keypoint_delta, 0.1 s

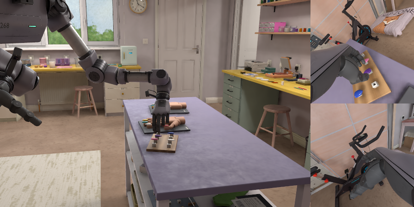R -292 194 543, 70 62 -35, -48 5 -88, 96, tips 15 -12 123, 26 105 124, 5 106 125, -16 106 122, -40 102 103. L 12 428 1223, 1 100 -4, 16 4 99, 31, tips 15 -24 125, 23 -70 125, 5 -70 125, -11 -40 66, -27 -37 59. Base. Camera 489, 0 24 97, 100 0 0

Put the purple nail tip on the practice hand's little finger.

R500500500499501500499501500 L501501500496500496498501505t500499500i500500500r500500500l500500500 B500500500
